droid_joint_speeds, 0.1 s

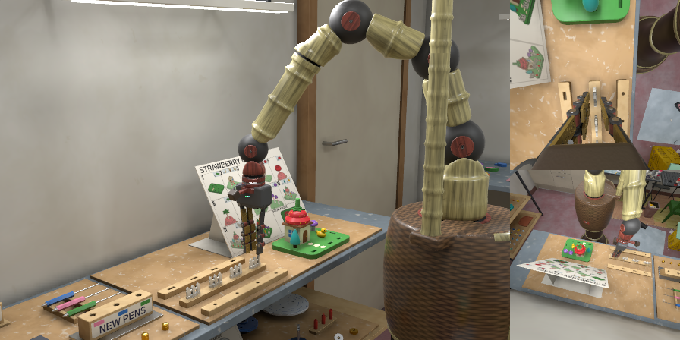R joints -42 17 39 92 0 32 120, 431 354 88, 0 0 -100, -98 -21 0, 22. Torso joints 260. Base. Camera -771 1320 645, 76 -61 -21, -63 -78 -1

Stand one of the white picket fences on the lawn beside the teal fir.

[0.00, 0.10, 0.04, -0.05, 0.00, -0.09, 0.00, 0.83, 0.000, 0.000, 0.000, 0.00]
